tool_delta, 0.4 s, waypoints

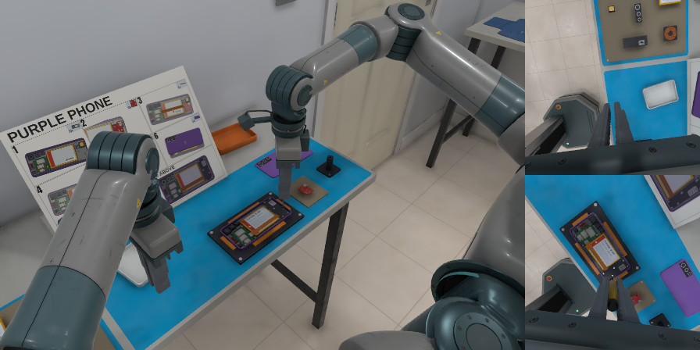R 52 617 654, 0 100 0, -1 0 100, 14. L -172 570 382, 0 100 0, -70 0 71, 9. Base. Camera 1545, 0 66 75, 100 0 0

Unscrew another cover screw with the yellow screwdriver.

R500500497500500561486 L500501501500500500501 B500500500
